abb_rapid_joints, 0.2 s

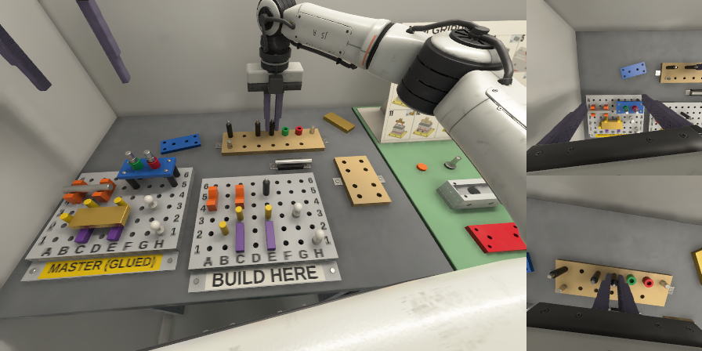R joints 94 16 -90 53 -88 93 -134, 604 -140 897, 0 0 -100, -14 -99 0, 15. L joints 125 21 -118 50 123 -101 24, 570 234 1087, 0 0 -100, 0 -100 0, 128. Torso joints 290. Base. Head -12 51. Camera 144 -16 1253, 61 -13 -78, -21 -98 0
T_ROB_R: MoveAbsJ [94.1,15.8,-89.5,53.2,-87.8,93.5,-134.4], vmax, fine, tool0;
T_ROB_R: g_MoveTo 14.8;
T_ROB_L: MoveAbsJ [125.1,21.4,-117.7,50.1,123.1,-101.2,24.1], vmax, fine, tool0;
T_ROB_L: g_MoveTo 128.0;
Set_torso [289.9];
Set_base [0.0,0.0,0.0];
Set_head [-12.0,51.2];

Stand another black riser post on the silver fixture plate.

T_ROB_R: MoveAbsJ [95.1,15.8,-89.2,53.1,-87.5,94.5,-134.4], vmax, fine, tool0;
T_ROB_R: g_MoveTo 0.2;
T_ROB_L: MoveAbsJ [125.2,21.4,-117.6,50.3,123.1,-101.2,24.1], vmax, fine, tool0;
